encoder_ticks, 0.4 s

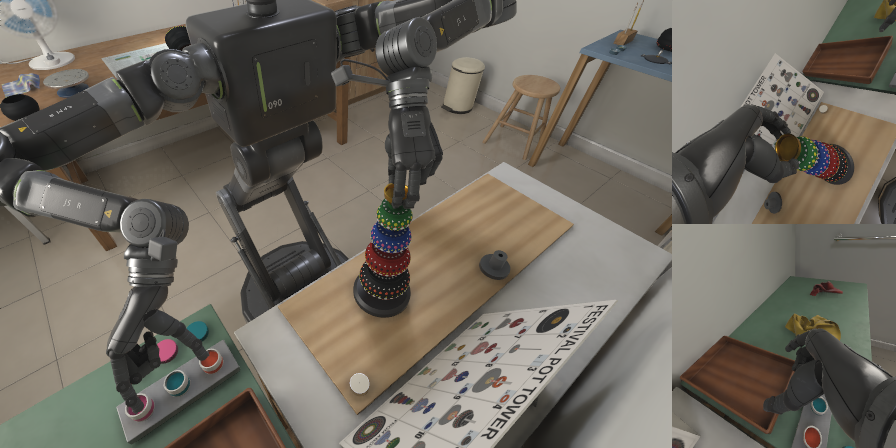R joints 38 84 -46 123 29 -79 142, 454 -463 998, 63 10 -77, 13 -99 -2, 58, tips 15 -3 124, 15 97 125, 6 44 74, -10 41 66, -21 39 59. L joints 113 24 -96 107 80 -65 58, 450 -21 1112, -1 1 -100, -86 51 1, 39, tips 16 -19 124, 24 -73 125, 6 -73 125, -10 -43 56, -22 -42 51. Torso joints 325. Base. Camera 749 -382 1515, -55 41 -73, 61 79 -1
2476,3001,1520,3450,2379,1153,3667,58,15,-3,124,15,97,125,6,44,74,-10,41,66,-21,39,59,3335,2323,950,3262,2953,1303,2707,39,16,-19,124,24,-73,125,6,-73,125,-10,-43,56,-22,-42,51,325,0,0,2048

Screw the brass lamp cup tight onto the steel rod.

2475,3002,1520,3450,2379,1154,3668,59,15,-3,124,15,97,125,6,44,74,-10,41,67,-21,39,59,3220,2356,1055,3136,3227,1357,2003,24,18,-43,118,23,-61,122,6,-60,121,-10,-42,56,-22,-42,51,325,0,0,2048
